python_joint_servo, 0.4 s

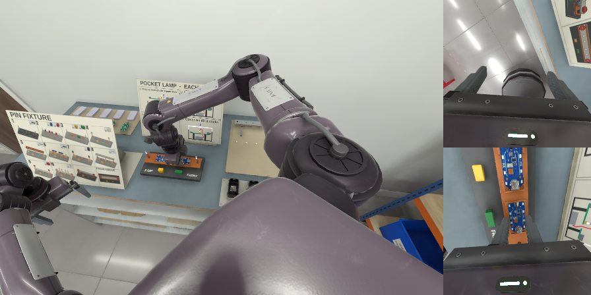R joints 85 43 -108 93 -73 -17 106, 509 -260 71, 13 -18 -97, 54 -81 22, 29. L joints 39 -8 1 63 -30 -104 33, 621 128 106, 0 0 -100, 0 -100 0, 110. Torso joints 777. Base. Head -49 52. Camera 107 -59 681, 40 -47 -79, -76 -65 0
right.servo_j([1.491, 0.752, -1.876, 1.619, -1.271, -0.297, 1.852])
right.gripper.move(0.029)
left.servo_j([0.683, -0.137, 0.019, 1.098, -0.521, -1.813, 0.581])
left.gripper.move(0.110)
torso.move(0.777)
base.move(0.000, 0.000, 0.000)
head.move(-0.864, 0.903)

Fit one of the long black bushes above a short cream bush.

right.servo_j([1.631, 0.942, -1.933, 1.788, -1.302, -0.251, 1.821])
right.gripper.move(0.033)
left.servo_j([0.681, -0.137, 0.017, 1.098, -0.522, -1.810, 0.582])
torso.move(0.778)
